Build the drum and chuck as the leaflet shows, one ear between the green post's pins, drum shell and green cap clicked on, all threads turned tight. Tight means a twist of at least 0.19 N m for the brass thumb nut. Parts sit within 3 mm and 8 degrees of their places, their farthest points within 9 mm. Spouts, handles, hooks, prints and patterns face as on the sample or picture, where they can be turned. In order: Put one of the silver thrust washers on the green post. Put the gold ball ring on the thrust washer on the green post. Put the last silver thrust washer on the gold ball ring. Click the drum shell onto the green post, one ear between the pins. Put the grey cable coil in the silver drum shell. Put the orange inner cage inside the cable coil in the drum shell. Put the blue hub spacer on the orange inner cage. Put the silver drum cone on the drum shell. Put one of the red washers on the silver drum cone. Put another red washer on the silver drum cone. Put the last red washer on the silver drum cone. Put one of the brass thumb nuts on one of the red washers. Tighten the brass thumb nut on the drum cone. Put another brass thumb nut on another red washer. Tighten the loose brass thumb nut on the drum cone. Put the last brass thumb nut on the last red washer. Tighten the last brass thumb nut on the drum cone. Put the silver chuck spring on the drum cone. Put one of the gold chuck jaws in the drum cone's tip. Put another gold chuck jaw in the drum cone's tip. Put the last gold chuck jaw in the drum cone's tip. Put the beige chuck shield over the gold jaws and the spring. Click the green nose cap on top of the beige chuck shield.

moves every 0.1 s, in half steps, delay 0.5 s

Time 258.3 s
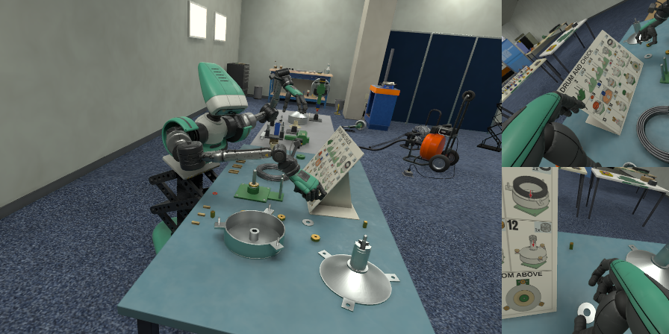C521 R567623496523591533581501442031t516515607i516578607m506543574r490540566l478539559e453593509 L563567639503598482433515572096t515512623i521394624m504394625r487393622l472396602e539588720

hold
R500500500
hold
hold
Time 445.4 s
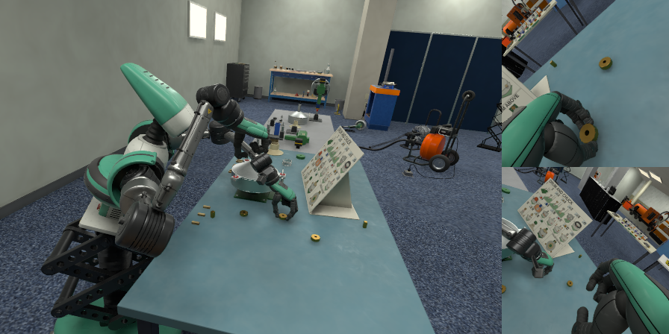C521 R506568444510598515590485540015t517526606i517568607m507543574r490540566l479539559e452588380 L543639492501600500402501520022t515472624i524435625m506434625r490460562l479460556e474585571

L431432545502508501500t502485496i498508498m499507497
L423446550501508503500r500499499e459474569
Re502502501 L418454554499508502500l500499499e457476572
L417458555500508500500r500499499
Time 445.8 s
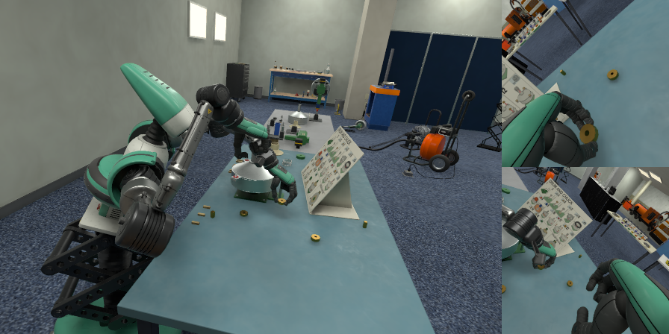C521 R506567444510598515590485540015t517526606i517568607m507543574r490540566l479539559e452588380 L539622494501600500403501523022t515472624i524435625m507434625r490460559l479460553e472578573

L417464555501508503500
L418462554501508503500
L418466554502508501500m500506498r499499499
L427476547
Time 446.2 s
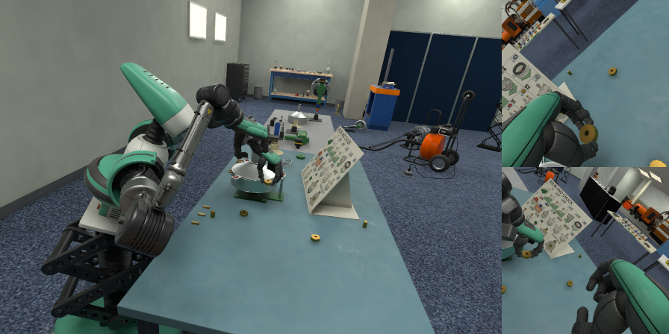C521 R506567444510598515590485540015t517526606i517568607m507543574r490540566l479539559e452588380 L525609504501600500404501529022t515472624i523435625m506435625r490459557l478459552e465572587

L443488539501502503500e457502539
L466504523501502503500e472502524
L484514509
L494512501
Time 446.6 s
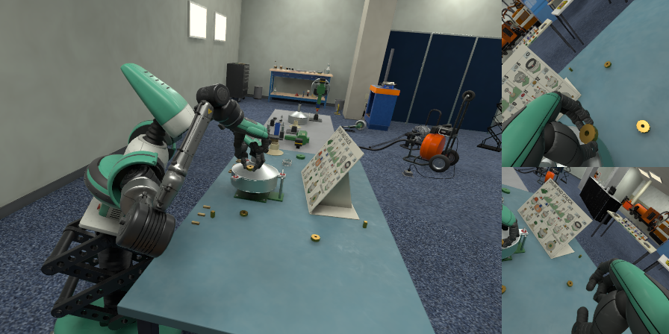C521 R506567444510598515590485540015t517526606i517568607m507543574r490540566l479539559e452588380 L509602514501600500406501534022t515472624i523435625m506435625r490458556l478458551e454570601

hold
hold
L496512499496500502500
L494522498491500503500
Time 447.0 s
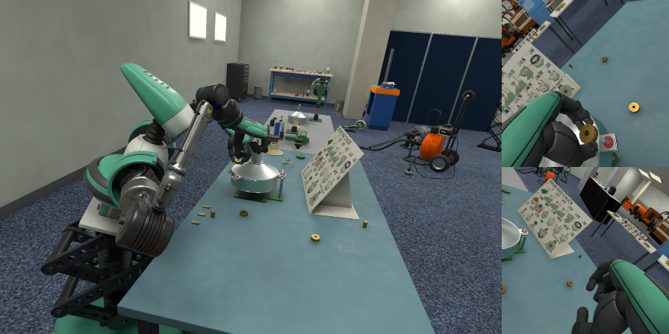C521 R506567444510598515590485540015t517526606i517568607m507543574r490540566l479539559e452588380 L497599522501600500407501536022t515472624i523435625m506435625r490457556l478458551e445570610

L495526497492500502500
L498522499
hold
L500504500
